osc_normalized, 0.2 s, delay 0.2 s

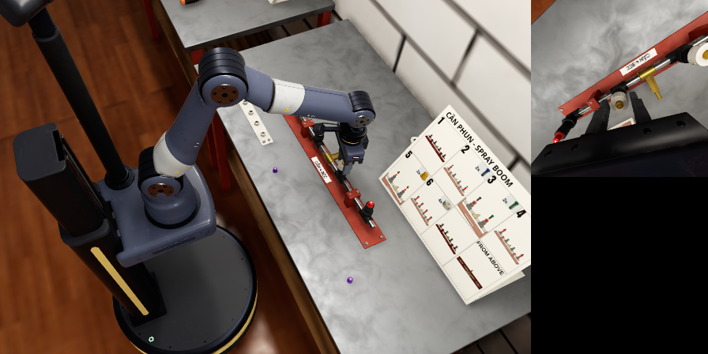R 536 -141 118, 0 0 -100, 26 97 0, 38. Base. Camera 57 -695 1130, 22 50 -84, 92 -40 0

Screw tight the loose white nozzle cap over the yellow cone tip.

[-0.001, 0.002, 0.003, 0.001, 0.002, 0.713, 0.31, 0.000, 0.000, 0.000]
